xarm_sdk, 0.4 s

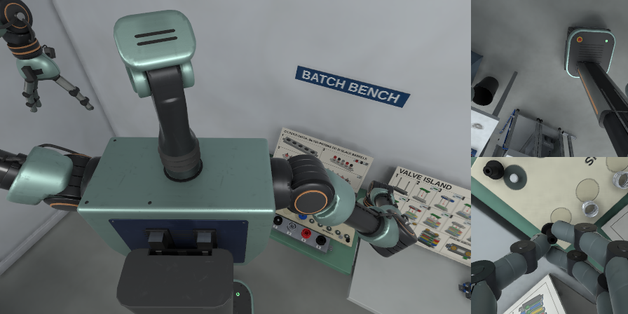R 295 -633 864, 0 0 -100, 96 29 0, 0, tips 0 -8 145, 12 10 147, -12 4 145. L 339 391 1446, 0 0 -100, 0 -100 0, 126, tips 0 75 145, 12 -74 147, -12 -74 147. Base. Camera -235 -92 1882, 66 0 -75, 0 -100 1
right.set_servo_cartesian([295.2, -632.6, 864.4, 179.8, 0.2, 107.1])
right.set_gripper_position(0)
right.move_thumb(0.0, -7.6, 145.0)
right.move_index(11.5, 10.0, 146.9)
right.move_middle(-11.5, 3.7, 144.9)
left.set_servo_cartesian([338.8, 390.7, 1446.4, 180.0, 0.1, 0.0])
left.set_gripper_position(850)
left.move_thumb(0.0, 75.2, 145.4)
left.move_index(11.5, -74.1, 146.5)
left.move_middle(-11.5, -74.1, 146.5)
base.move(0.0, 0.0, 0.0)

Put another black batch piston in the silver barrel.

right.set_servo_cartesian([291.5, -550.6, 874.1, 179.8, 0.0, 107.1])
right.move_thumb(0.0, -2.9, 142.9)
right.move_index(11.5, 3.1, 144.6)
right.move_middle(-11.5, 3.5, 144.3)
left.set_servo_cartesian([338.4, 390.7, 1446.4, 179.9, 0.1, 0.0])
base.move(0.0, 0.1, 0.0)
